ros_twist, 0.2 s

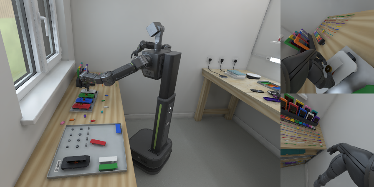R 481 -266 1082, 0 -1 -100, 100 0 0, 81, tips 13 -11 103, 20 90 104, 5 89 105, -8 34 55, -18 33 50. L 561 373 843, -1 0 -100, -68 73 1, 15, tips 14 -20 91, 14 -59 92, 6 -36 62, -8 -34 55, -18 -33 50. Base. Camera -651 1342 1525, 48 -77 -42, -82 -56 8

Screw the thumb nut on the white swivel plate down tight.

right_twist: {linear: {x: 0.000, y: 0.000, z: 0.000}, angular: {x: 0.00, y: 0.00, z: 0.00}}
right_gripper: {position: 0.080}
right_thumb: {thumb_x: 0.000, thumb_y: 0.000, thumb_z: 0.000}
right_index: {index_x: 0.000, index_y: 0.000, index_z: 0.000}
right_middle: {middle_x: 0.000, middle_y: 0.000, middle_z: 0.000}
right_ring: {ring_x: 0.000, ring_y: 0.000, ring_z: 0.000}
right_little: {little_x: 0.000, little_y: 0.000, little_z: 0.000}
left_twist: {linear: {x: 0.001, y: 0.002, z: -0.004}, angular: {x: 0.00, y: -0.04, z: 0.65}}
left_gripper: {position: 0.016}
left_thumb: {thumb_x: 0.000, thumb_y: 0.000, thumb_z: 0.000}
left_index: {index_x: 0.000, index_y: 0.000, index_z: 0.000}
left_middle: {middle_x: 0.000, middle_y: 0.000, middle_z: 0.000}
left_ring: {ring_x: 0.000, ring_y: 0.000, ring_z: 0.000}
left_little: {little_x: 0.000, little_y: 0.000, little_z: 0.000}
cmd_vel: {linear: {x: 0.000, y: 0.000}, angular: {z: 0.00}}
